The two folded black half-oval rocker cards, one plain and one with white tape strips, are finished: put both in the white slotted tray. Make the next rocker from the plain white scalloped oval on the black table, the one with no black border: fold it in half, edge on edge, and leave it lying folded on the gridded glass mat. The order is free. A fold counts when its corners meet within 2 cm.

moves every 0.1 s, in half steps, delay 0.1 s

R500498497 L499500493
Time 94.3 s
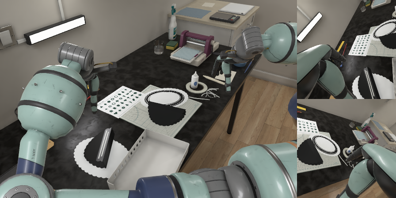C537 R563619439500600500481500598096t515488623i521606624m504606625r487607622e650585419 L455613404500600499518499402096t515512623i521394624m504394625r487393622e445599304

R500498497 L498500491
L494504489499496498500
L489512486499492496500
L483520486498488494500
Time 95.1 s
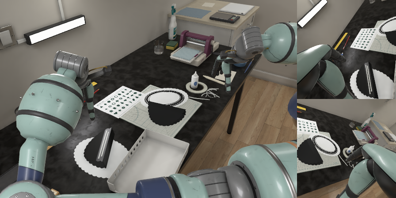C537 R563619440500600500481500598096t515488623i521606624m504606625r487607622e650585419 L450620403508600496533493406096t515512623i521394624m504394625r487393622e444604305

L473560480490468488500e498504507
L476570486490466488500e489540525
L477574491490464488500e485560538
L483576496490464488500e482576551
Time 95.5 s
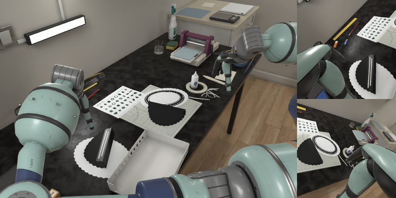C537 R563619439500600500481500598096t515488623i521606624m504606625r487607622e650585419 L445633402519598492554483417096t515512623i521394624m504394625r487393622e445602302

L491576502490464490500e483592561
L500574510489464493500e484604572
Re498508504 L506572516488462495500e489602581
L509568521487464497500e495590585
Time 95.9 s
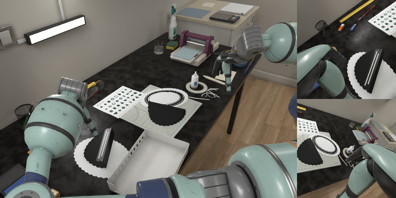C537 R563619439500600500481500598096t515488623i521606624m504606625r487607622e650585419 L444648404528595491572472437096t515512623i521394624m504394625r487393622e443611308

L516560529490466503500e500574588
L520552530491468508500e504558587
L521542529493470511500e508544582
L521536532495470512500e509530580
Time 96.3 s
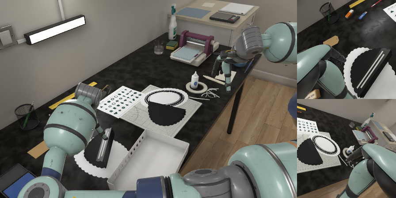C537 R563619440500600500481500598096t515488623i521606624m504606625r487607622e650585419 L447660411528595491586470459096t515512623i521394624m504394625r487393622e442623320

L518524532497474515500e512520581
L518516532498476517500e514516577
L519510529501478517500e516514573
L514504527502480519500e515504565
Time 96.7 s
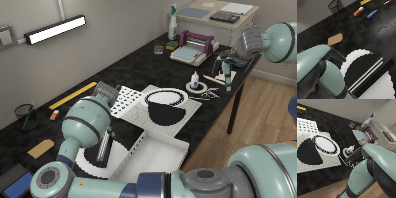C537 R563619440500600500481500598096t515488623i521606624m504606625r487607622e650585419 L450666418519598493595480478096t515512623i521394624m504394625r487393622e443626332

L512500524505482519500e517500564
L511496520504486517500e516498557
L510494515504488515500e515500550
L507492512505490512500e514502543
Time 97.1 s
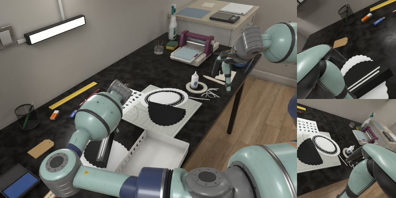C537 R563619440500600500481500598096t515488623i521606624m504606625r487607622e650585419 L452666424506600497599494489096t515512623i521394624m504394625r487393622e445625342

L505494509505494509500e513498538
L504496505502496506500
hold
hold
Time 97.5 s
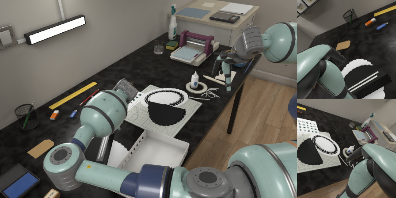C537 R563619440500600500481500598096t515488623i521606624m504606625r487607622e650585419 L453665426500600500600500494096t515512623i521394624m504394625r487393622e446624346

hold
L500498497
hold
L502496496
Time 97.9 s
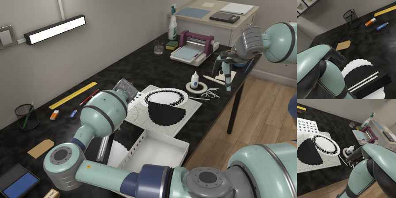C537 R563619440500600500481500598096t515488623i521606624m504606625r487607622e650585419 L453665426500600500600500494096t515512623i521394624m504394625r487393622e446624346

hold
hold
L499504496
L496528493t500497501i500503501m500504500r500504500
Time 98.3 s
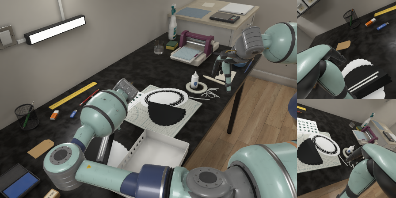C537 R563619440500600500481500598096t515488623i521606624m504606625r487607622e650585419 L453665426500600500600500494096t515512623i521394624m504394625r487393622e446624346

L494554487501498502500t500493501i500507501m500507500r500507500
L494572487t500490501i500510501m500510500r500510500
L497580490t500489500i500511500m500511500r500511500
L499572493t500489500i500510500m500511500r500511500
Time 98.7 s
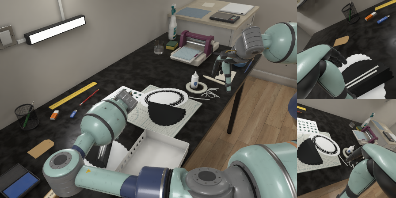C537 R563619439500600500481500598096t515488623i521606624m504606625r487607622e650585419 L452677424500600500600500495086t515504624i521403626m504402625r488402622e446627343

L500558497t500489500i500510500m500511500r500511500
L502542499t500493500i500503500m500502500r500506500
L500530497t501480499i500511500m500506500r500506500
L500516497t500498500i500501500m500502500r500501500
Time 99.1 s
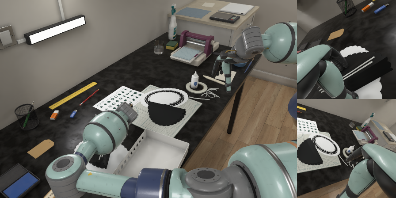C537 R563619440500600500481500598096t515488623i521606624m504606625r487607622e650585419 L452689424500600500600500495065t515492624i521413625m504412625r488413622e447632343

Lt500493500i500505500m500504500r500503500
Lt499508500i500499500m500501500r499500500
Li500499500r499500500
Lt499500500i500501500m500502500r500502500
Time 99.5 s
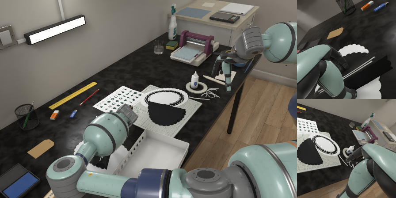C537 R563619439500600500481500598096t515488623i521606624m504606625r487607622e650585419 L452690424500600500600500495056t515487624i521417626m504415625r487416622e447632343

Lt500495500i500505500m500505500r501505500
Lt500495500i500505500
Lt500496500i500505500m500505500r500505500
Lt500496500i500505500m500505500r500505500
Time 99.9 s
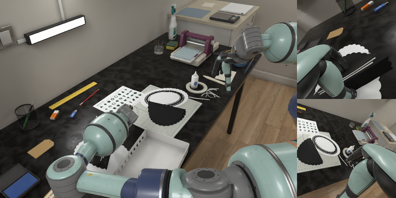C537 R563619440500600500481500598096t515488623i521606624m504606625r487607622e650585419 L452690424500600500600500495050t515485624i521420626m504419625r488420622e447632343

Li500505500m500505500r500505500
Lt500496500i500505500m500505500r500505500
Lt500496500i500506500m500505500r500505500
Li500506500m500505500r500505500
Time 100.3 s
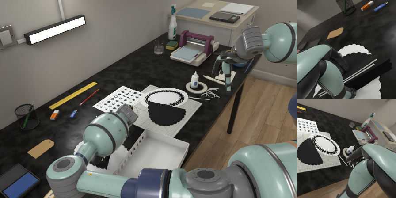C537 R563619440500600500481500598096t515488623i521606624m504606625r487607622e650585419 L452690424500600500600500494043t515482624i521425626m504424625r488426622e447632343

Lt500495500i500506500m500505500r500505500
Li500506500m500505500r500505500
Lt500494500i500507500m500505500r500505500
Lt500499500i500507500m500506500r500505500
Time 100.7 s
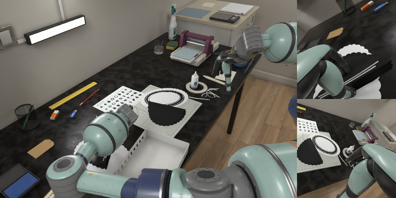C537 R563619439500600500481500598096t515488623i521606624m504606625r487607622e650585419 L452690424500600500600500494037t515481625i521431626m504428626r488432622e447632343

Li500508499m500506499r500505500
Li500508499m500506499r500505500
Li500508499m500506499r500505500
Lm500505500r500505500
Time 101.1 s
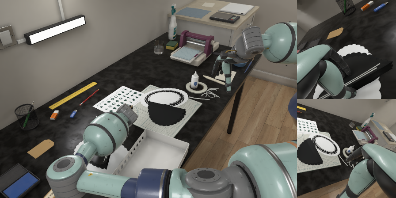C537 R563619440500600500481500598096t515488623i521606624m504606625r487607622e650585419 L452690424500600500600500495032t515483625i521438626m504435625r488438622e447632343

Li500507499m500504500r500505500
Li500507499m500504500r500505500
Li500506500m500505500r500505500
Li500506500m500505500r500505500
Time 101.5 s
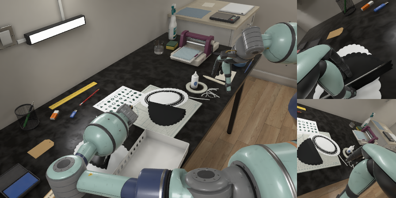C537 R563619440500600500481500598096t515488623i521606624m504606625r487607622e650585419 L452690424500600500600500495026t515483625i521444626m504440625r488444622e447632343

Li500506499m500505500r500505500
Li500507498m500505500r500505500
Li500506498m500505500r500505500
Lm500505499
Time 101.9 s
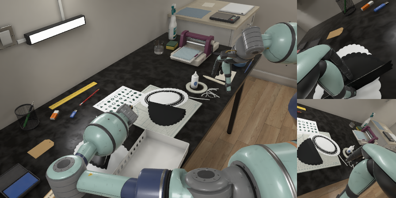C537 R563619440500600500481500598096t515488623i521606624m504606625r487607622e650585419 L452690424500600500600500495019t515482625i521451625m504445626r488450622e447632343

Lm500506500
Lm500506499
Lt500494500i500499501m500503500
Lt501484498i499501500m500502498
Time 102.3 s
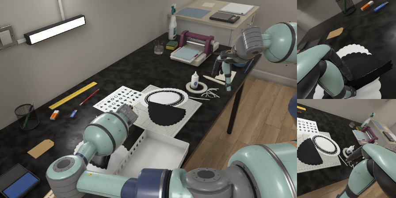C537 R563619440500600500481500598096t515488623i521606624m504606625r487607622e650585419 L452690424500600500600500494015t515482625i521453624m504451626r488453622e447632343

Lt501478496i499505498m501503498
L500494497t502475494i498510496m501506497
L500470497
L500442497t501483495e504482520
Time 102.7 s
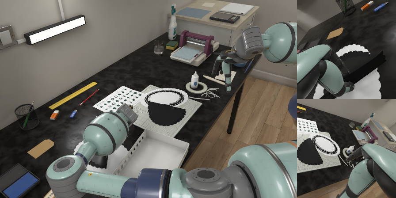C537 R563619440500600500481500598096t515488623i521606624m504606625r487607622e650585419 L452689423500600500600500494002t515470624i520455624m504451625r488453622e447632343

L500418497500498497500t502483495i500508496m500506497
L502406496501496494500m500506498
L511400494499494493500
L522408489501492492500t502484495
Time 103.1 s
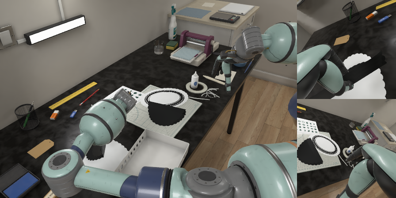C537 R563619440500600500481500598096t515488623i521606624m504606625r487607622e650585419 L452671423502600501600498497000t515468624i519453624m504454625r488453622e446627343

L553434482501490489500e508474532
L581462475500490490500e509458536
Re498510504 L595484471499492493500e512454540
Re498508504 L600496470501492492500e516460541
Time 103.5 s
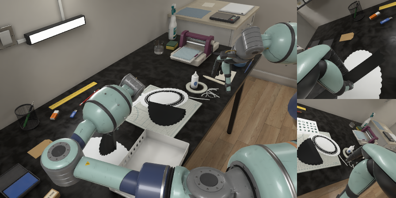C537 R563619440500600500481500598096t515488623i521606624m504606625r487607622e650585419 L465659420509600501600491503000t514468624i518453624m504455625r488453622e446620345

L598502468500492490500e520470546
L600502470500492490500e522466549
L597502470500492490500e528460552
L595502471500492490500e532456554
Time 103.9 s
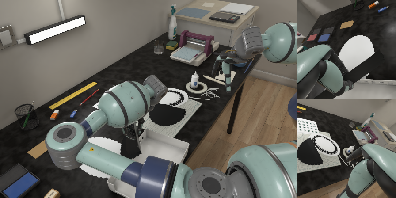C537 R563619440500600500481500598096t515488623i521606624m504606625r487607622e650585419 L486660414514599503599485509000t514468624i519453624m504454625r488453622e448611351

L585502474500494490500e529458548
L569504477499494493500e530460543
L551502484499496496500t502484495e526464535
L537500488499498496500e523472528
